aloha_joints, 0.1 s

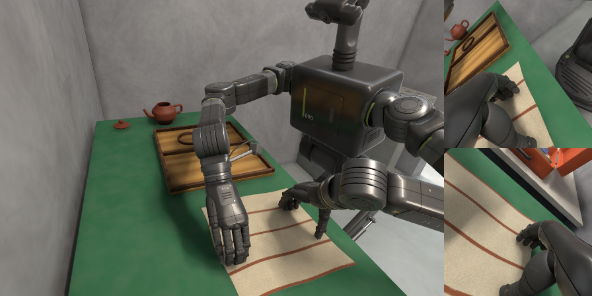R joints 96 -5 -83 55 96 -57 -24, 566 186 16, 0 2 -100, 17 98 2, 80, tips 14 0 124, 21 94 126, 4 94 125, -12 95 122, -28 96 107. L joints 69 70 -55 120 113 -76 -55, 373 222 17, 0 -2 -100, 17 99 -2, 80, tips 15 1 124, 21 -94 125, 4 -95 125, -12 -95 122, -28 -95 107. Torso joints 160. Base. Camera 788 481 466, -46 -73 -51, -86 51 4
[1.197, 1.216, -0.952, 2.089, 1.975, -1.334, -0.961, 0.83, 0.015, 0.001, 0.124, 0.021, -0.094, 0.125, 0.004, -0.095, 0.125, -0.012, -0.095, 0.122, -0.028, -0.095, 0.107, 1.676, -0.085, -1.455, 0.965, 1.680, -0.998, -0.428, 0.83, 0.014, 0.000, 0.124, 0.021, 0.094, 0.126, 0.004, 0.094, 0.125, -0.012, 0.095, 0.122, -0.028, 0.096, 0.107, 0.160, 0.000, 0.000, 0.000]

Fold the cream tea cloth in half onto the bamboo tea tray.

[1.192, 1.217, -0.954, 2.089, 1.971, -1.330, -0.966, 0.83, 0.015, 0.001, 0.124, 0.021, -0.095, 0.126, 0.004, -0.095, 0.125, -0.012, -0.095, 0.122, -0.028, -0.095, 0.107, 1.672, -0.087, -1.455, 0.959, 1.678, -0.996, -0.433, 0.83, 0.015, -0.001, 0.124, 0.021, 0.094, 0.126, 0.004, 0.094, 0.125, -0.013, 0.095, 0.122, -0.027, 0.096, 0.107, 0.160, 0.000, 0.000, 0.000]
